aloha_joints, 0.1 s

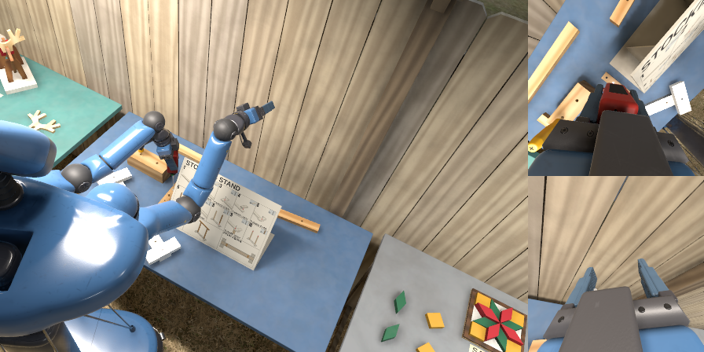R joints 33 46 107 0 -76 -45, 650 -590 485, 81 -54 -22, -26 -68 69, 77. L joints -42 62 49 12 -98 -40, 567 -285 221, 3 -29 -96, -100 -9 0, 46. Torso joints 611. Base. Camera -529 -491 1544, 63 -9 -77, 4 -99 15
[-0.737, 1.082, 0.849, 0.201, -1.704, -0.694, 0.49, 0.581, 0.801, 1.866, 0.000, -1.320, -0.779, 0.82, 0.611, 0.000, 0.000, 0.000]

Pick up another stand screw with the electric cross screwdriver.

[-0.737, 1.064, 0.860, 0.201, -1.695, -0.695, 0.39, 0.581, 0.800, 1.870, 0.001, -1.322, -0.779, 0.82, 0.612, 0.000, 0.000, 0.000]
